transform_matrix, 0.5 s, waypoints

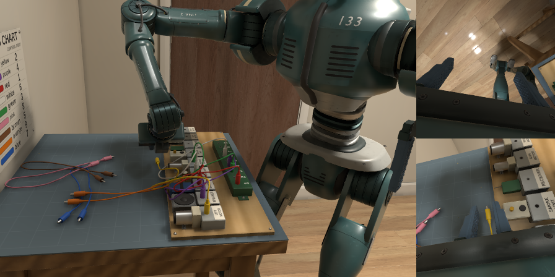R 304 -326 59, -42 -63 -65, -83 56 0, 26. L 379 334 227, 0 0 -100, 0 -100 0, 110. Base. Camera 862 368 444, -68 -63 -37, -69 72 5
right matrix: -0.362 -0.830 -0.424 0.304 -0.538 0.557 -0.633 -0.326 0.762 -0.001 -0.648 0.059; gripper: 0.026
left matrix: 1.000 0.001 0.000 0.379 0.001 -1.000 -0.001 0.334 0.000 0.001 -1.000 0.227; gripper: 0.110
base: 0.000 0.000 0.000

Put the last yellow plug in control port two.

right matrix: -0.362 -0.830 -0.424 0.305 -0.538 0.557 -0.632 -0.327 0.761 -0.001 -0.649 0.017; gripper: 0.015
left matrix: 1.000 0.000 0.000 0.379 0.000 -1.000 -0.001 0.333 0.000 0.001 -1.000 0.227
